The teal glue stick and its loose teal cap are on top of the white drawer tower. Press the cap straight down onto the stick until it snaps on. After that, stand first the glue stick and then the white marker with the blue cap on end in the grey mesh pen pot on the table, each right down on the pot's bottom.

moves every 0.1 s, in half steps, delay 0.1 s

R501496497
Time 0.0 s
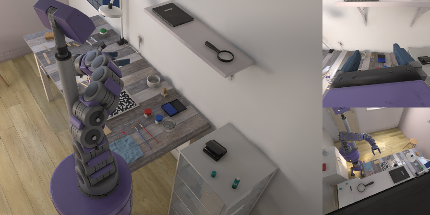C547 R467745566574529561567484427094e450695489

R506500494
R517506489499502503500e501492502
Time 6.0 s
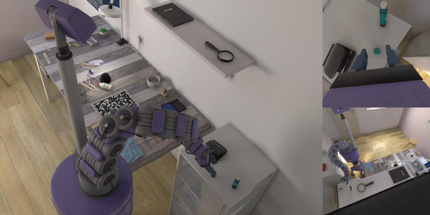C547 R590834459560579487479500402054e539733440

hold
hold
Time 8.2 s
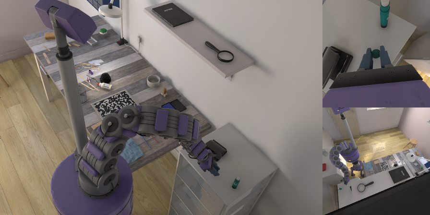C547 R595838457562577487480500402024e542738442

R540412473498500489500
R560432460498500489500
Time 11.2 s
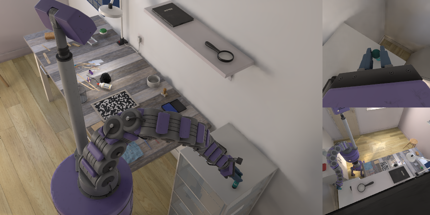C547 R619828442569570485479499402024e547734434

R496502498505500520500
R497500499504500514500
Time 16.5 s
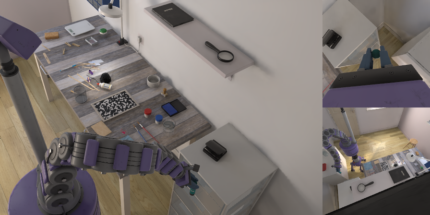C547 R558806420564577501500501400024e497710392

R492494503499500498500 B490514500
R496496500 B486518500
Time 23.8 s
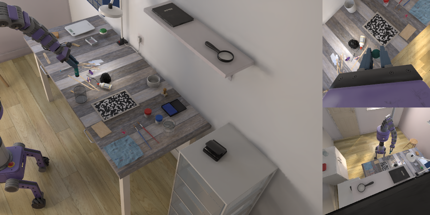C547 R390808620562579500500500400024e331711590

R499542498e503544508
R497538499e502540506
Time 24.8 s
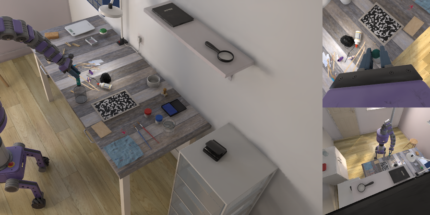C547 R390829620562579500500500400024e331731591

hold
hold
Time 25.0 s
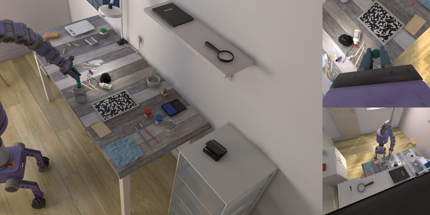C547 R390832620562579500500500400024e330735590

hold
hold
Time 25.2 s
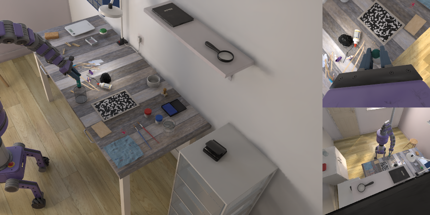C547 R390831620562578500500500400024e330735590

hold
R496510498501502502500
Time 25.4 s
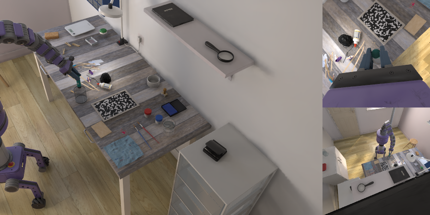C547 R390832620562579500500500400024e330735590

R497524499
R497542499
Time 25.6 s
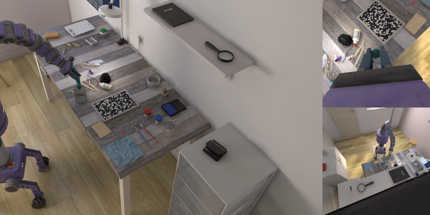C547 R390834620561579500499500400024e331735590

R497558499
R497570499
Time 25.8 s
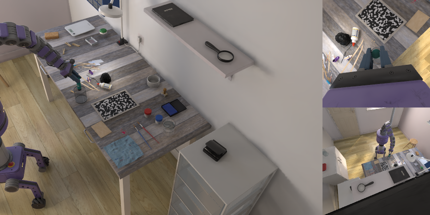C547 R390839620561579499499500400024e332739592

R497572499
R496566498
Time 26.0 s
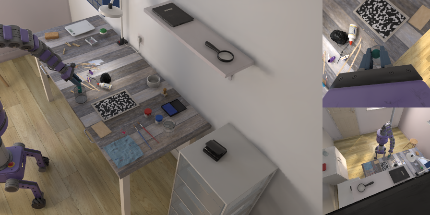C547 R390847620561579499499500400024e333745593

R498554497
R496538498
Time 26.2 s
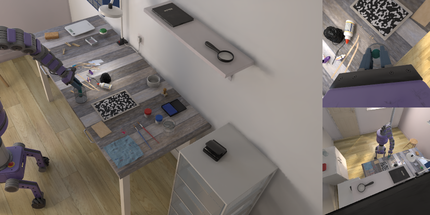C547 R390853620561579499499500400024e335752595

R496528498
R497516499
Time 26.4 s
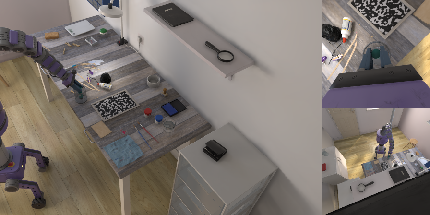C547 R390859620561579499499500400024e335756596

R497510499
R496506498
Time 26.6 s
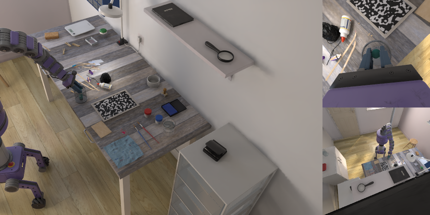C547 R390861620561579499499500400024e336758596

R498506497
hold
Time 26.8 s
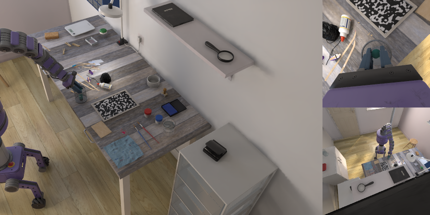C547 R389861620561579499499500400024e336759596

R499504498
hold
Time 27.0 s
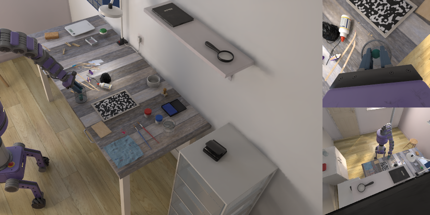C547 R390861620562579500499500400024e336759596

hold
R499502498501500502510
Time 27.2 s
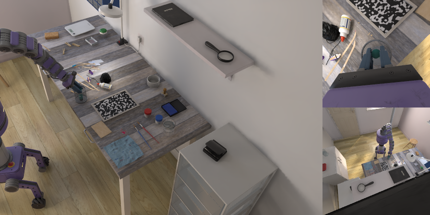C547 R389861620562579499499500400024e336759596

R499500498501500502506
hold
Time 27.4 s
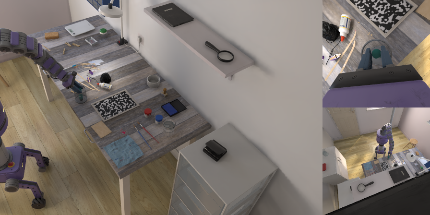C547 R390862620561579500499500400033e336760596

hold
hold
hold
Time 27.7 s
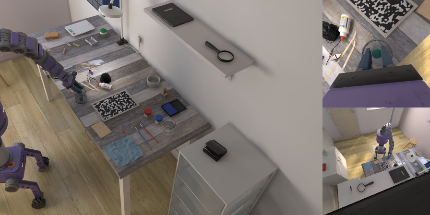C547 R390862620561579500499500400030e336759596

hold
R498484497
R498468497
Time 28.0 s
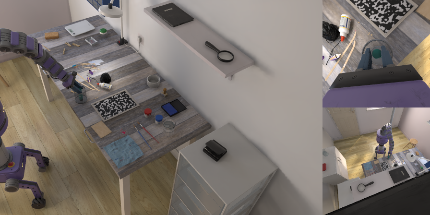C547 R389862620561579500499500400030e336759596

R497444499
R493430507499498498500
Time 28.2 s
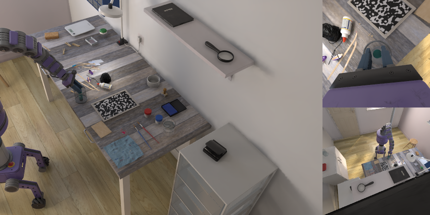C547 R389857620561579500499500400030e335757595

R477440531499492498500
R462456560501484497500
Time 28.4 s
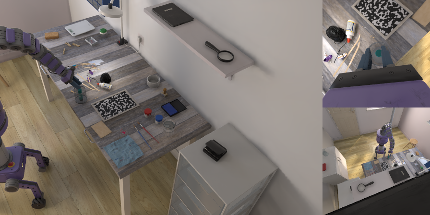C547 R388850622561579500500500400030e334751594

R450476579502480496500
R443494586502480496500
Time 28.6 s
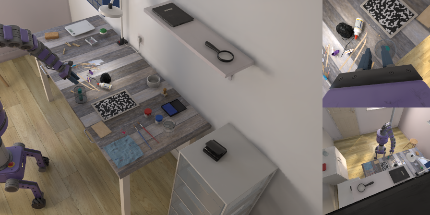C547 R384846630562578505507501400030e331747596

R441506590501478497500
R441510590501478494500
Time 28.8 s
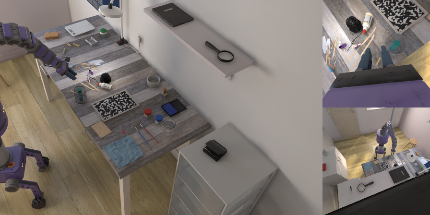C547 R377846639563577510515501401030e328747602

R440516588502478496500
R440520585502478496503
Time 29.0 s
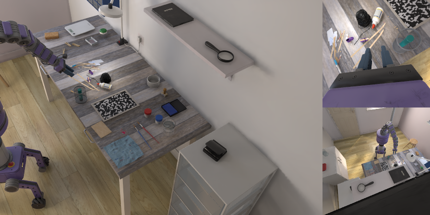C547 R371848649563576515523501403030e324748608

R442526584502480496500
R444530583502480496503
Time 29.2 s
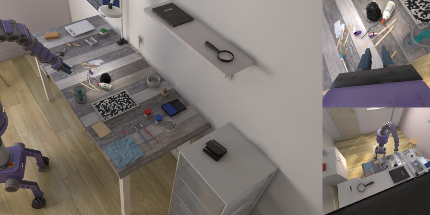C547 R365851659562575521531501405033e320751615

R444532583502480496500
R445532582502480496500
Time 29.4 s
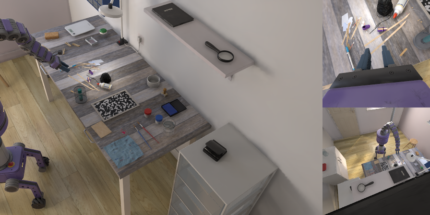C547 R359855668562575525538501407034e315755622

R445530582504480495500
R444532580504480495500e445536577
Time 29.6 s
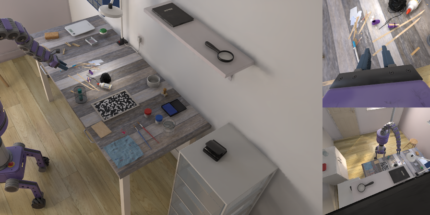C547 R354858675561574529543501410034e310759629

R447532576502480496503
R453526568501482497500
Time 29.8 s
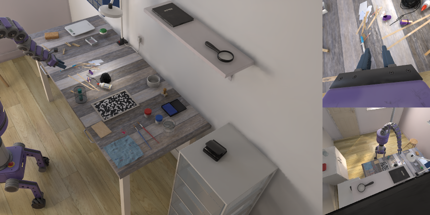C547 R347863687559572535551501414037e304763637

R464516549502486496500
R478508528502492499500
